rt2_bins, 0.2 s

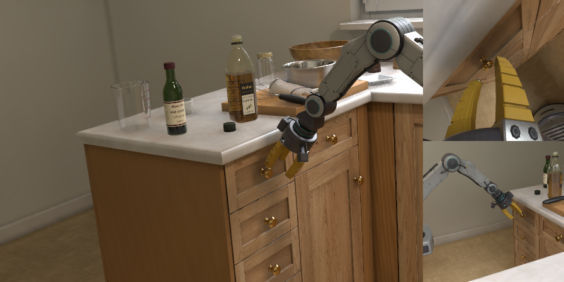R 687 -32 66, 63 -3 -78, -39 -88 -28, 52. Camera -341 1337 597, 66 -71 -25, -74 -66 -10

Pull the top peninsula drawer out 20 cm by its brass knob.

0 142 129 113 129 128 128 127
